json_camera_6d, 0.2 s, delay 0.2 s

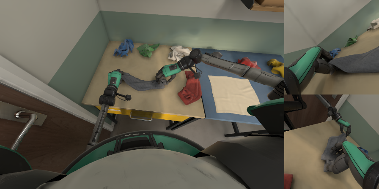R 139 -80 612, -16 48 86, -98 2 -19, 43, tips 15 20 124, 21 77 125, 4 79 125, -12 76 122, -27 79 110. L -135 -123 633, 8 -29 95, -9 95 29, 0, tips 17 -42 123, 21 -58 125, 4 -55 125, -13 -51 122, -28 -53 109. Base. Head -8 57. Camera 1321, 1 -47 -88
{"right": {"position": [0.139, -0.080, 0.612], "rotation": [0.109, 0.877, -0.469, -0.982, 0.021, -0.190], "gripper": 0.043, "thumb": [0.015, 0.020, 0.124], "index": [0.021, 0.077, 0.125], "middle": [0.004, 0.079, 0.125], "ring": [-0.012, 0.076, 0.122], "little": [-0.027, 0.079, 0.110]}, "left": {"position": [-0.135, -0.123, 0.633], "rotation": [0.993, 0.107, -0.052, -0.087, 0.952, 0.294], "gripper": 0.000, "thumb": [0.017, -0.042, 0.123], "index": [0.021, -0.058, 0.125], "middle": [0.004, -0.055, 0.125], "ring": [-0.013, -0.051, 0.122], "little": [-0.028, -0.053, 0.109]}, "base": [0.000, 0.000, 0.000], "head": [-0.132, 1.001]}

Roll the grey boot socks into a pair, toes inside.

{"right": {"position": [0.139, -0.073, 0.627], "rotation": [0.106, 0.878, -0.467, -0.982, 0.019, -0.186], "gripper": 0.046, "thumb": [0.015, 0.016, 0.125], "index": [0.021, 0.078, 0.126], "middle": [0.004, 0.078, 0.126], "ring": [-0.012, 0.078, 0.121], "little": [-0.027, 0.080, 0.109]}, "left": {"position": [-0.135, -0.123, 0.632], "rotation": [0.993, 0.107, -0.052, -0.087, 0.952, 0.294], "gripper": 0.000, "thumb": [0.019, -0.068, 0.109], "index": [0.020, -0.041, 0.118], "middle": [0.005, -0.049, 0.122], "ring": [-0.013, -0.051, 0.122], "little": [-0.028, -0.053, 0.109]}, "base": [0.000, 0.000, 0.000], "head": [-0.132, 1.001]}
